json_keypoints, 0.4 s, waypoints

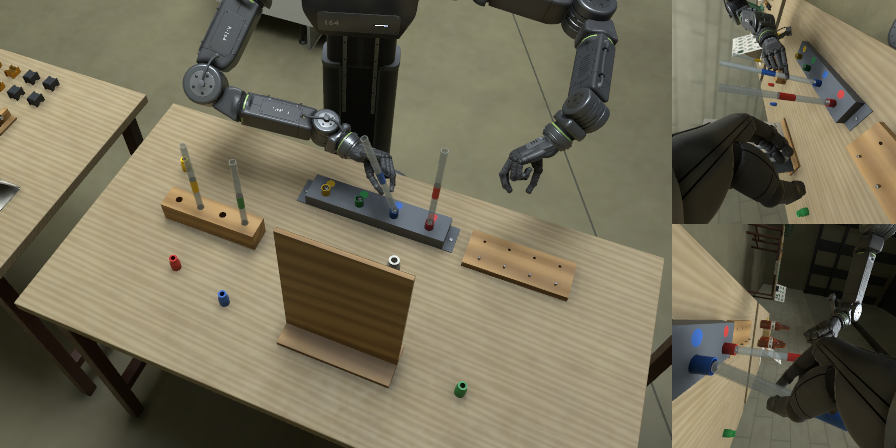R 450 93 140, 81 34 -48, -21 93 30, 4, tips 13 28 105, 13 51 106, 5 37 56, -8 35 50, -18 34 46. L 494 373 232, 54 -2 -84, 4 100 0, 28, tips 13 -19 105, 20 -60 105, 5 -60 106, -8 -34 56, -18 -33 50. Base. Camera 1362 63 1287, -57 -5 -82, -9 100 0
{"right": {"points": [352.8, 52.9, 196.9, 452.7, 82.4, 136.1, 447.7, 104.5, 143.3], "thumb": [12.9, 28.0, 105.0], "index": [12.9, 51.4, 105.8], "middle": [5.0, 37.3, 56.2], "ring": [-8.2, 34.7, 50.2], "little": [-18.0, 33.7, 45.8]}, "left": {"points": [429.0, 375.7, 332.8, 495.2, 397.0, 232.1, 493.3, 348.7, 232.3], "thumb": [13.1, -18.6, 104.9], "index": [19.7, -59.6, 105.5], "middle": [5.0, -59.6, 105.6], "ring": [-8.3, -34.0, 55.5], "little": [-18.3, -33.1, 50.1]}, "base": [0.0, 0.0, 0.000]}

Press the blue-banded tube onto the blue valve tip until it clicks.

{"right": {"points": [352.9, 52.8, 191.5, 452.6, 83.3, 131.3, 448.5, 101.9, 137.3], "thumb": [13.5, 36.2, 102.9], "index": [13.9, 43.5, 103.6], "middle": [5.0, 37.2, 56.7], "ring": [-8.3, 34.3, 50.5], "little": [-17.7, 33.7, 45.9]}, "left": {"points": [428.9, 374.9, 332.7, 495.1, 396.0, 231.9, 493.2, 348.1, 232.1], "thumb": [13.2, -18.6, 104.9], "index": [20.2, -59.7, 105.5], "ring": [-8.4, -33.6, 55.2], "little": [-17.1, -32.1, 48.9]}, "base": [-0.2, 0.1, -0.001]}
